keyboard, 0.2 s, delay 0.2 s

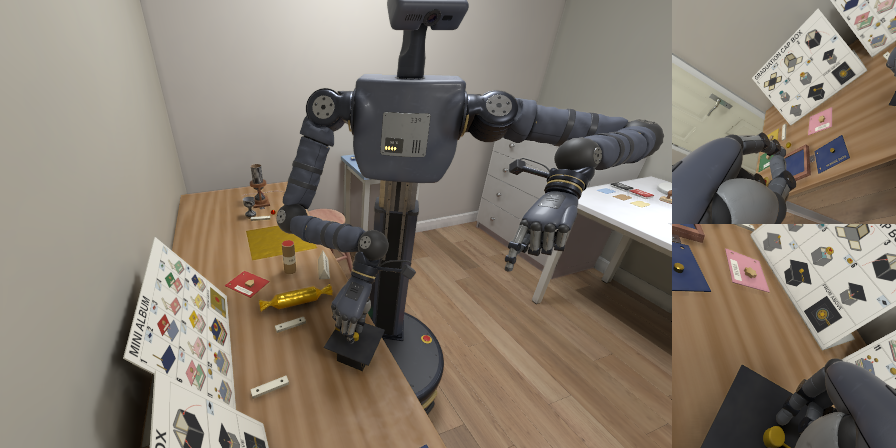R 46 630 569, 0 100 0, -54 0 -84, 12, tips 15 27 125, 15 66 126, 6 43 74, -10 40 66, -21 39 59. L 377 378 521, 0 97 -24, 77 16 62, 0, tips 33 -78 95, 29 -110 121, 5 -40 64, -9 -38 59, -21 -38 54. Base. Camera 711, 0 49 87, 100 0 0

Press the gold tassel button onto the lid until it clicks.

R> x6 thumb 1 1 0 index 0 -1 0 middle 0 1 0
